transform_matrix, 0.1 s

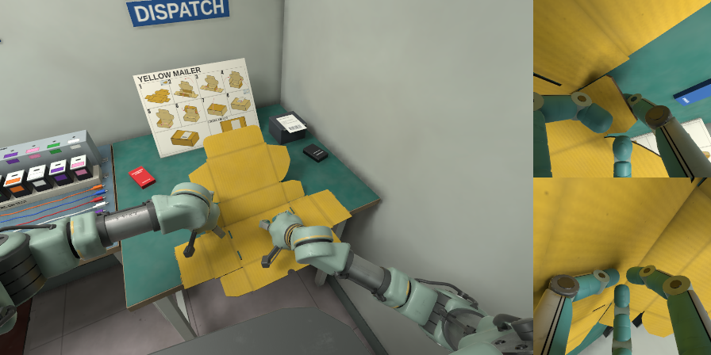R 514 -176 822, 76 10 -65, 64 9 76, 11, tips 0 -12 145, 12 7 147, -12 7 147. L 577 2 837, 51 -8 -86, 0 100 -9, 11, tips 0 2 148, 17 -9 108, -17 -9 108. Base. Head -18 44. Camera 101 -25 1431, 69 -22 -69, -31 -95 0
right matrix: -0.138 0.640 0.756 0.514 0.990 0.090 0.104 -0.176 -0.002 0.763 -0.646 0.822; gripper: 0.011; thumb: 0.000 -0.012 0.145; index: 0.012 0.007 0.147; middle: -0.012 0.007 0.147
left matrix: -0.862 -0.004 0.507 0.577 -0.051 0.996 -0.079 0.002 -0.505 -0.094 -0.858 0.837; gripper: 0.011; thumb: 0.000 0.002 0.148; index: 0.017 -0.009 0.108; middle: -0.017 -0.009 0.108
base: 0.000 0.000 0.000
head: -0.310 0.764

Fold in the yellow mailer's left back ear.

right matrix: -0.138 0.649 0.748 0.513 0.990 0.091 0.104 -0.176 0.000 0.755 -0.655 0.811; gripper: 0.029; thumb: 0.000 -0.039 0.153; middle: -0.013 0.007 0.147
left matrix: -0.866 -0.032 0.498 0.554 -0.050 0.999 -0.023 -0.014 -0.497 -0.044 -0.867 0.857; gripper: 0.010; thumb: 0.000 0.000 0.147
